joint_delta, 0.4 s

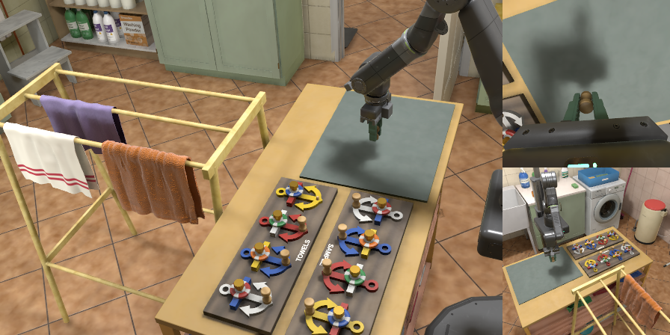R joints 14 45 92 -1 43 -4, 507 -179 88, 0 -1 -100, -17 -99 1, 21. Torso joints 537. Base. Camera 179 1142 1109, 39 -67 -64, -90 -42 -12

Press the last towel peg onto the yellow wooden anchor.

R360508481505511636490 B500500500
